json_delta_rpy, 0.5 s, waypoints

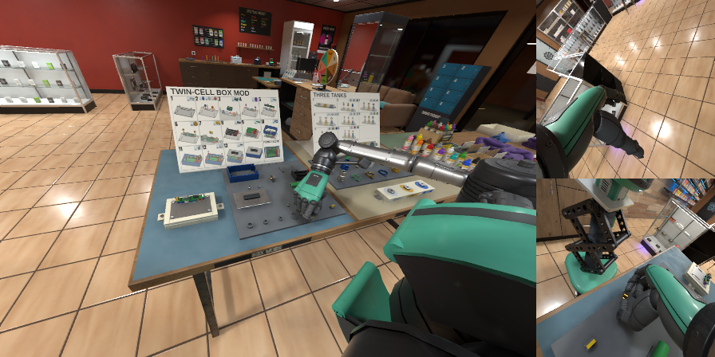R 299 -417 8, -18 0 -98, -17 98 3, 7, tips 18 31 106, 18 63 108, 7 44 74, -10 40 66, -22 39 59. L 477 359 298, 0 0 -100, -85 -53 0, 96, tips 15 12 123, 21 -106 124, 4 -106 125, -13 -107 122, -28 -104 102. Base. Head -40 30. Camera 130 -59 400, 59 -56 -58, -64 -76 9

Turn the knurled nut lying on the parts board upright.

{"right": {"position": {"x": 0.1, "y": -0.3, "z": -5.0}, "thumb": {"thumb_x": -0.5, "thumb_y": 1.1, "thumb_z": 0.3}, "index": {"index_x": 0.0, "index_y": -1.0, "index_z": 0.0}, "middle": {"middle_x": 0.0, "middle_y": 0.0, "middle_z": -0.3}, "ring": {"ring_x": 0.0, "ring_y": 0.0, "ring_z": 0.1}, "little": {"little_x": 0.5, "little_y": -0.1, "little_z": -0.6}}, "left": {"position": {"x": 0.0, "y": 0.0, "z": -0.4}}, "base": {"forward": -0.2, "left": 0.0, "turn_left": 0.0}}
